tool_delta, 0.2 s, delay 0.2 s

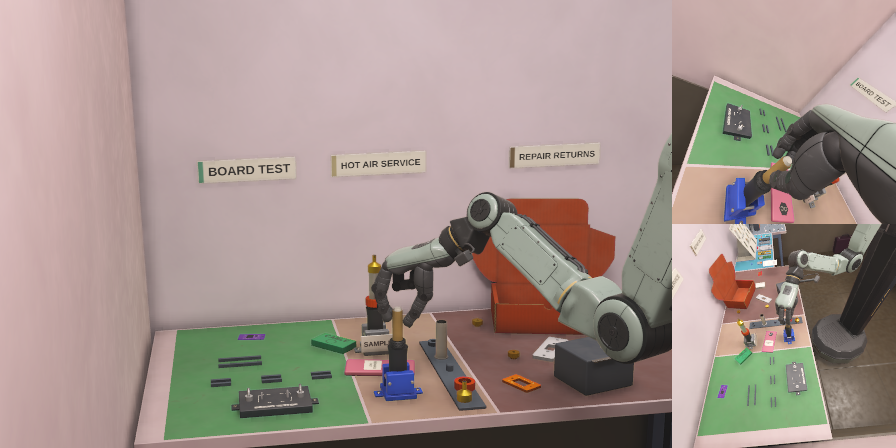R 102 572 1586, -20 98 9, -90 -22 39, 20, tips 20 34 149, 31 72 150, 8 76 150, -13 52 68. Camera 733, -1 24 97, 100 2 0

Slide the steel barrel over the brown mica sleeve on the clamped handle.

R500504481500500500515t500493500i500512500m501509500r500497511
